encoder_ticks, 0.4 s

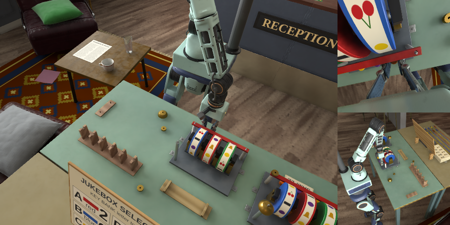R joints 0 37 37 133 -55 26 87, 320 193 46, 1 1 -100, -7 -100 -1, 23. Torso joints 424. Base. Camera 941 279 855, -59 -27 -76, -46 88 5
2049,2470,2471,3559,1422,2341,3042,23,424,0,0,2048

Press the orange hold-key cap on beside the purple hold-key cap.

2031,2480,2449,3558,1403,2328,3059,1,424,0,0,2048
